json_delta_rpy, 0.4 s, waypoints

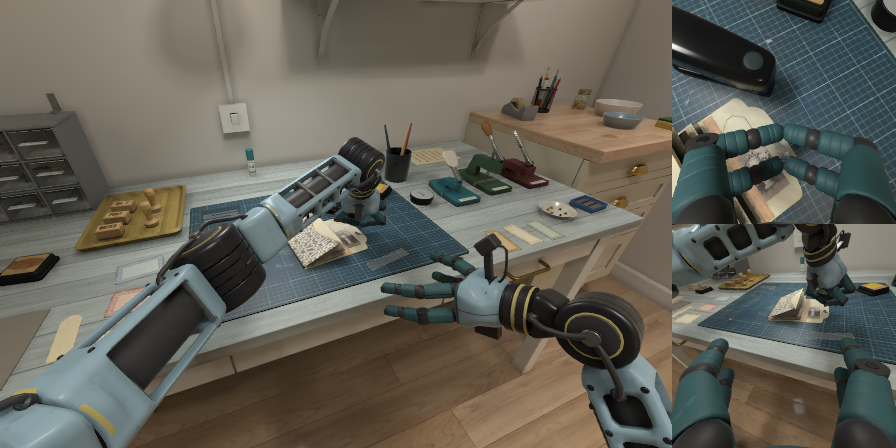R 510 61 89, 34 87 -34, 91 -40 -10, 112, tips 19 -66 131, 19 66 131, -19 66 131, -19 -66 131. L 731 235 35, 46 13 -88, 27 -96 0, 0, tips 19 6 108, 19 -7 109, -19 -8 109, -19 9 109. Camera 136 37 426, 77 34 -54, 41 -91 0

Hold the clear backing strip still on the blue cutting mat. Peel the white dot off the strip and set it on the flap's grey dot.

{"right": {"thumb": {"thumb_x": 0.0, "thumb_y": 0.1, "thumb_z": 0.0}, "index": {"index_x": 0.0, "index_y": -0.1, "index_z": 0.0}, "middle": {"middle_x": 0.0, "middle_y": -0.1, "middle_z": 0.1}, "ring": {"ring_x": 0.0, "ring_y": 0.2, "ring_z": 0.1}}, "left": {"position": {"x": 3.5, "y": 3.5, "z": -12.2}, "rotation": {"roll": -0.1, "pitch": 0.0, "yaw": 0.0}, "thumb": {"thumb_x": 0.0, "thumb_y": -1.4, "thumb_z": -0.9}, "index": {"index_x": 0.0, "index_y": 1.6, "index_z": -1.5}, "middle": {"middle_x": 0.0, "middle_y": 1.6, "middle_z": -1.2}, "ring": {"ring_x": 0.0, "ring_y": -2.8, "ring_z": -2.3}}}
